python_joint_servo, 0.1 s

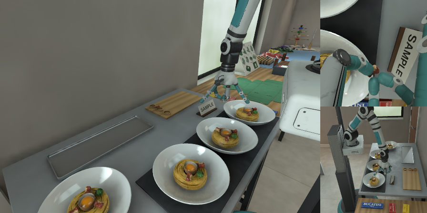R joints 37 33 129 1 18 22, 374 -232 91, 1 0 -100, 51 -86 0, 13, tips 0 -14 133, 108 -35 134, 9 12 133, -8 12 133, -106 -35 135. Torso joints 829. Base. Camera 201 557 456, 51 -73 -46, -83 -56 -3
arm.servo_j([0.641, 0.577, 2.249, 0.015, 0.310, 0.381])
arm.gripper.move(0.013)
arm.move_thumb(0.000, -0.014, 0.133)
arm.move_index(0.108, -0.035, 0.134)
arm.move_middle(0.009, 0.012, 0.133)
arm.move_ring(-0.008, 0.012, 0.133)
arm.move_little(-0.106, -0.035, 0.135)
torso.move(0.829)
base.move(0.000, 0.000, 0.000)

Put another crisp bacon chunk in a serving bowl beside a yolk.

arm.servo_j([0.729, 0.564, 2.285, 0.008, 0.293, 0.659])
arm.gripper.move(0.010)
arm.move_thumb(0.000, -0.013, 0.132)
arm.move_index(0.111, -0.035, 0.131)
arm.move_middle(0.008, 0.011, 0.132)
arm.move_ring(-0.008, 0.011, 0.132)
arm.move_little(-0.110, -0.036, 0.131)
